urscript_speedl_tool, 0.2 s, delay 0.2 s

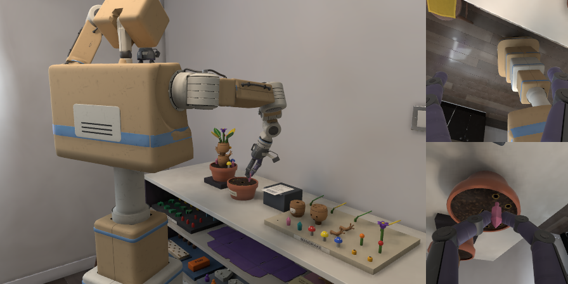R 157 448 1469, -32 91 24, -59 0 -81, 9, tips 0 -14 145, 0 11 146. L -293 60 1604, 0 100 0, 87 0 -50, 126, tips 0 75 146, 0 -74 147. Base. Camera 565, 0 20 98, 100 1 0

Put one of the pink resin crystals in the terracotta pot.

speedl(in_tool([0.002, -0.004, 0.028, 0.00, 0.00, 0.00]), a=5) # right
rq_move(255) # right
set_thumb([0.000, 0.000, 0.000]) # right
set_index([0.000, 0.000, 0.000]) # right
speedl(in_tool([0.000, 0.000, 0.000, 0.00, 0.00, 0.00]), a=5) # left
rq_move(0) # left
set_thumb([0.000, 0.000, 0.000]) # left
set_index([0.000, 0.000, 0.000]) # left
set_base([0.000, 0.000, 0.00])
